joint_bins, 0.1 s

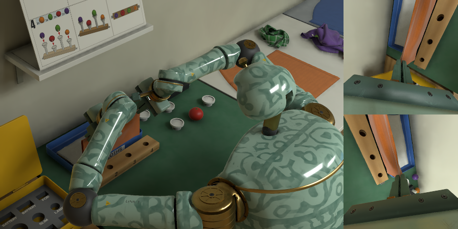R joints 122 17 -97 99 -140 97 -35, 611 -25 181, 58 0 -82, 82 0 58, 2. L joints 94 40 -62 112 97 -121 12, 613 185 184, 58 1 -81, -81 0 -58, 3. Torso joints 187. Base. Camera -288 949 1172, 49 -63 -60, -75 -66 7

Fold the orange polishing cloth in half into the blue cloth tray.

126 128 127 121 126 122 126 0 126 123 129 119 118 134 120 13 128 128 128 128
